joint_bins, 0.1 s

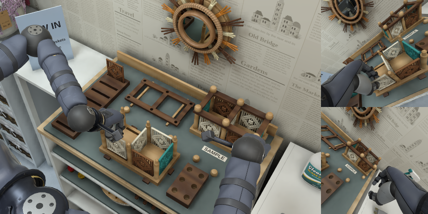R joints 83 75 -78 97 84 -59 8, 568 -397 1017, 1 0 -100, 96 26 1, 9, tips 15 30 124, 15 64 125, 6 44 74, -10 40 66, -21 39 59. L joints 87 10 -99 118 50 -102 119, 424 -30 933, 1 0 -100, -98 -20 -1, 3, tips 15 -36 124, 24 -54 126, 6 -55 125, -10 -42 56, -22 -41 51. Torso joints 688. Base. Camera -23 -618 1931, 48 43 -76, 68 -74 1

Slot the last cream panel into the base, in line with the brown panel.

128 128 128 128 128 128 128 25 128 128 128 128 128 128 128 128 128 128 128 128 128 128 128 127 128 127 128 127 128 128 0 128 128 128 128 128 128 128 128 128 128 128 128 128 128 128 128 128 128 128
